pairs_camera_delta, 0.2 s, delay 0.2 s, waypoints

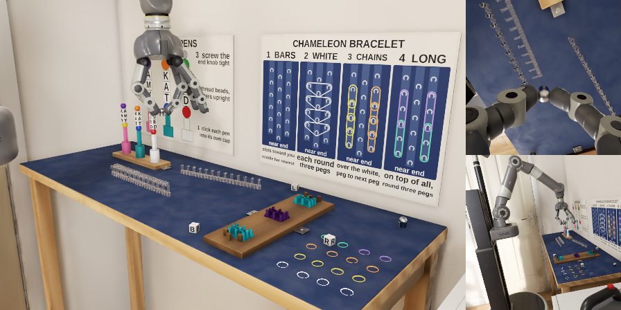R -170 -117 1006, 0 97 26, 93 -10 35, 10, tips 0 -17 176, 30 95 177, 0 16 178, -30 96 176. Base. Camera 336, 0 -97 -26

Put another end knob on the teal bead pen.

position x=-55 y=-41 z=+61 rotation rx=-0.1 ry=-42.5 rz=-11.3 grip=-10 thumb thumb_x=+0 thumb_y=+5 thumb_z=-2 index index_x=+0 index_y=+1 index_z=-1 middle middle_x=+0 middle_y=-8 middle_z=-3 ring ring_x=+0 ring_y=-2 ring_z=+0 | base forward=+0 left=+0 turn_left=-0.1
